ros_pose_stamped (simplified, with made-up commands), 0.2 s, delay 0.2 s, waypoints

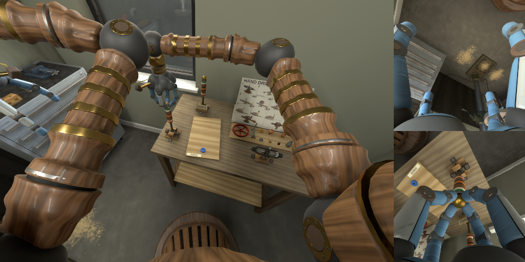R 694 91 271, 0 0 -100, 98 -17 0, 20, tips 0 -20 177, 20 0 178, 0 19 178, -20 1 178. L 490 533 427, 5 1 -100, -56 -83 -4, 195, tips 0 110 179, 110 0 179, 0 -110 179, -110 0 179. Camera 114 -6 762, 61 -7 -79, -10 -99 0
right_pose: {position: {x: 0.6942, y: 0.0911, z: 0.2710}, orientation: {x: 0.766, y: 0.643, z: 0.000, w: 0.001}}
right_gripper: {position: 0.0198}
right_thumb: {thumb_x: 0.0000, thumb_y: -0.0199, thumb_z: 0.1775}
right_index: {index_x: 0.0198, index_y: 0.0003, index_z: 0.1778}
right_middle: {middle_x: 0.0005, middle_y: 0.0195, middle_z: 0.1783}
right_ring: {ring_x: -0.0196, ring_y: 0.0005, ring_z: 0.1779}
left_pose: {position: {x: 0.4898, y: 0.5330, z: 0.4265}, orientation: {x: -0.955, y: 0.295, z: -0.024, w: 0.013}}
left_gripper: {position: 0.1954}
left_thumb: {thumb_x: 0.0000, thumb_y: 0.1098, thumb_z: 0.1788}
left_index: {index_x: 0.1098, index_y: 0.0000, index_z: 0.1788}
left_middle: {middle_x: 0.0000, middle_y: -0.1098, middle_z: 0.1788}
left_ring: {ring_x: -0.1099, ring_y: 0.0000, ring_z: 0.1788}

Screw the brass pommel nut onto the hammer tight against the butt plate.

right_pose: {position: {x: 0.6939, y: 0.0914, z: 0.2725}, orientation: {x: 0.815, y: 0.579, z: -0.001, w: 0.001}}
right_gripper: {position: 0.0051}
right_thumb: {thumb_x: 0.0000, thumb_y: -0.0006, thumb_z: 0.1659}
right_index: {index_x: -0.0098, index_y: 0.0000, index_z: 0.1580}
right_middle: {middle_x: 0.0008, middle_y: -0.0105, middle_z: 0.1583}
right_ring: {ring_x: 0.0101, ring_y: -0.0005, ring_z: 0.1588}
left_pose: {position: {x: 0.4897, y: 0.5326, z: 0.4268}, orientation: {x: -0.955, y: 0.295, z: -0.025, w: 0.013}}
